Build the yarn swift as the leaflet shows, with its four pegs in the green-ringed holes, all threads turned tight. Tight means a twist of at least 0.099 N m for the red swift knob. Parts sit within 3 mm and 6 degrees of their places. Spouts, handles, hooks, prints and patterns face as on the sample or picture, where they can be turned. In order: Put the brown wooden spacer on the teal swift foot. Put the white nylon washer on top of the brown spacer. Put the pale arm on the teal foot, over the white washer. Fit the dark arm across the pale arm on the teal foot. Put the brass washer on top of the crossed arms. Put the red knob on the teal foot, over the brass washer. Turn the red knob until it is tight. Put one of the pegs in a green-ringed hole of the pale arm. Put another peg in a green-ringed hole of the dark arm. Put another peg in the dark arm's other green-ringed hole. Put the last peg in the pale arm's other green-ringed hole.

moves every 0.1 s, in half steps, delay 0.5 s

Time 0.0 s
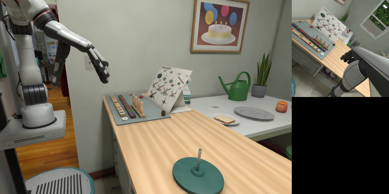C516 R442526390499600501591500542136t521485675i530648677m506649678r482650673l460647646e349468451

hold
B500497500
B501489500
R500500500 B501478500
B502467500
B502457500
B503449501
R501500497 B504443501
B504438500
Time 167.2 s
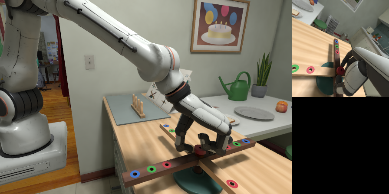C516 R542572345499600499600501499024t524535655i524598656m509562605r486557593l470556584e420461369

R498498501503476501500t501506500i501495500
hold
Ri500495500
R498498501500502500500t499497500i500495500
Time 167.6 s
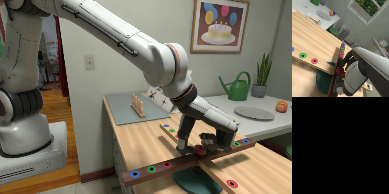C516 R542572345500600499595500532024t524535655i524598656m509562605r486557593l470556584e425464365

Rt500498500i500499500
R498500501500510500500t500501499i501498499m500500498r500500498l500500498
R497500499500530500500t501505498i501495497m500499495r500500496l501500496
R496498499500546500500t500505498r500500496
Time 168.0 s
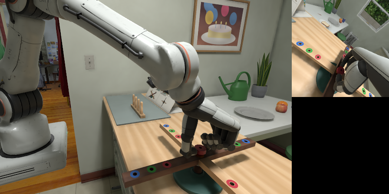C516 R542572345499600500591501542016t524540655i525593656m509562605r486557593l470556584e427466363

R494498502499552498500t501507498i501493498m500500495r500500496l501501496
R496496501497546499500m500500495r500500496l501501496
R496496501497538499500r499500496
R496496501498534501500t501505499m500500496r499501496l500501497
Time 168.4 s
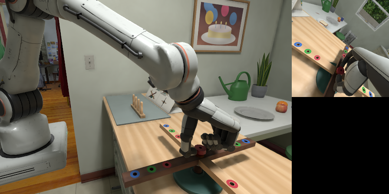C516 R542572345499600500595501532016t524539654i525591656m509562603r486557591l470556582e425464364

R496498501498532501500m500500496r500501496l500501497
R496498501497532499500m500500496r500501496l500501497
R496498501497532499500m500500496r500501497l500501497
R496498501498534501500
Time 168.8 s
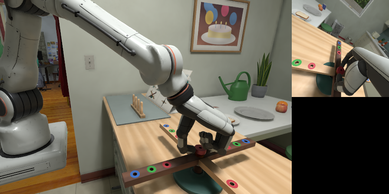C516 R542572345499600501600501498014t524541654i525590656m509562597r486557586l470557578e421462369

R496498501500534500500m500502498r499502498l500501498
R496498501498534501500
R496498501498534501500
R499498503498534501500m500501499r500502499
